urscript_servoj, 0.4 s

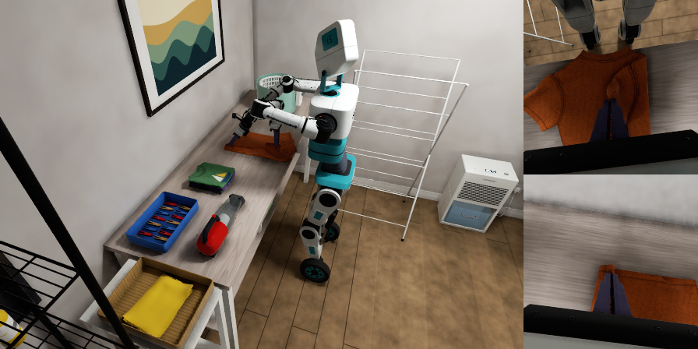R joints 94 -2 -117 68 67 -57 84, 633 33 43, 56 1 -83, 1 -100 0, 3. L joints 103 4 -111 102 99 -68 95, 356 -36 60, 0 0 -100, -1 100 0, 4. Torso joints 400. Base. Camera -136 1512 1111, 28 -73 -62, -94 -35 0
servoj([1.6322, -0.0331, -2.0469, 1.1854, 1.1774, -0.9923, 1.4578]) # right
rq_move(249) # right
servoj([1.7971, 0.0718, -1.9325, 1.7820, 1.7306, -1.1937, 1.6504]) # left
rq_move(248) # left
set_torso([0.400])
set_base([0.000, 0.000, 0.0000])

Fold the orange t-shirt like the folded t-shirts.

servoj([1.6147, -0.0287, -2.0561, 1.1823, 1.1592, -0.9798, 1.4662]) # right
rq_move(245) # right
servoj([1.7507, 0.0218, -1.9800, 1.7358, 1.6907, -1.1450, 1.6642]) # left
rq_move(255) # left
